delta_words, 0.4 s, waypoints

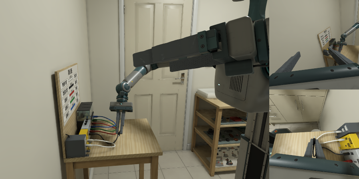R -83 447 885, -6 81 -58, -100 0 10, 11. L 53 31 368, -78 23 58, 62 16 76, 128. Base. Camera 1380, 0 23 97, 100 0 0

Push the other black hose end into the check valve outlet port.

R left 41 cw 27 close 11 L near 1 tipaway 0 B500500500
